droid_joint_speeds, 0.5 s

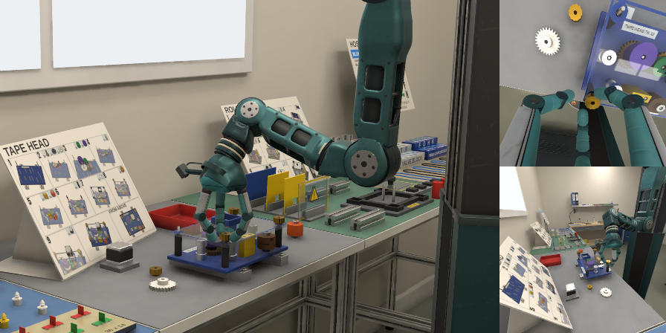R joints 24 -6 117 36 -92 121, 369 -58 956, 0 0 -100, -74 -67 0, 35, tips 0 -24 152, 26 15 153, -21 12 152. Torso joints 835. Base. Camera 200 1552 1401, 7 -98 -19, -100 -8 3

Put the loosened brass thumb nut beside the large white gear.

[0.16, 0.02, -0.03, 0.05, -0.09, -0.13, 0.79, 0.000, 0.000, 0.000, -0.001, 0.000, 0.000, 0.000, 0.000, 0.000, 0.000, 0.000, 0.000, 0.000]
